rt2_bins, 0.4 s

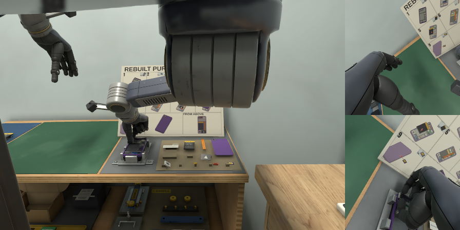R 551 13 26, 13 0 -99, 99 -7 13, 3, tips 17 34 106, 18 61 108, 7 43 70, -10 40 61, -21 39 55. L 490 191 271, 0 0 -100, -100 0 0, 96, tips 15 12 123, 21 -106 124, 4 -106 125, -13 -107 122, -28 -104 102. Base. Camera -192 -174 362, 95 6 -31, 5 -100 -3

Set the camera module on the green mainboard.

0 128 128 134 128 129 127 246 128 128 128 128 128 128 128 128 129 128 128 130 128 128 129 128 128 128 128 128 128 0 128 128 128 128 128 128 128 128 128 128 128 128 128 128 128 128 128 128
